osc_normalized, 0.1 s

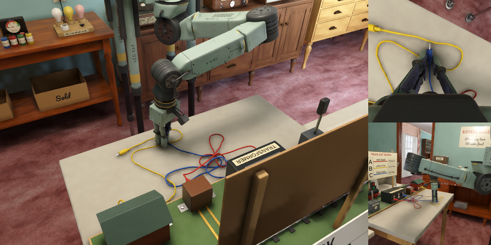R 563 -185 22, -10 -5 -99, -44 90 0, 12. Base. Camera 1258 -431 650, -72 33 -61, 42 91 -1

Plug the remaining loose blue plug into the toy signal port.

[0.014, 0.030, 0.077, -0.004, -0.033, -0.069, 1.00, 0.000, 0.000, 0.000]
